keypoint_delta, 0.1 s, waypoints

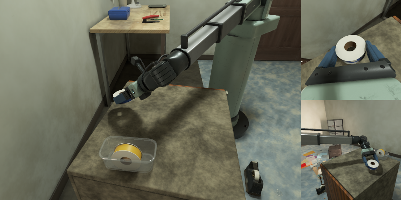R -107 404 648, -65 62 44, 56 0 83, 83. Camera 484, -1 55 83, 100 2 0

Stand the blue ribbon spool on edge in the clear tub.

R493480487519514517513514488
